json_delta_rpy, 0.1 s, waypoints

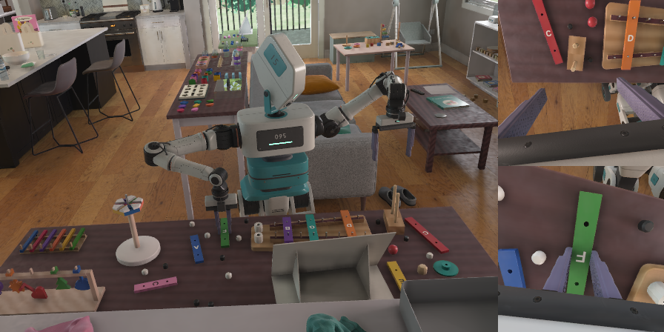R 305 -285 755, 0 0 -100, 7 100 0, 32. L 375 399 1049, 0 0 -100, 0 -100 0, 128. Base. Camera 1867 -320 1830, -89 9 -45, 14 99 -7

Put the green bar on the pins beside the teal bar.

{"right": {"position": {"x": 1.9, "y": 6.6, "z": 34.7}, "rotation": {"roll": 0.2, "pitch": -0.4, "yaw": -0.4}, "grip": 0.00}, "left": {"position": {"x": 0.3, "y": -0.6, "z": -0.1}}}
